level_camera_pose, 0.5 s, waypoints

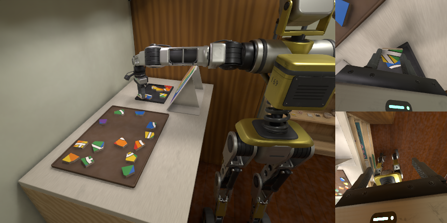R 593 183 957, 0 100 0, 100 0 -6, 110. L -163 525 1009, 1 100 0, -46 1 89, 51. Base. Camera 1441, 0 54 84, 100 0 0
R648546489500600500600500494110 L459631502501600500454501589051 B500500500

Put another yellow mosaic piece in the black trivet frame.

L472632529500600500407500536041
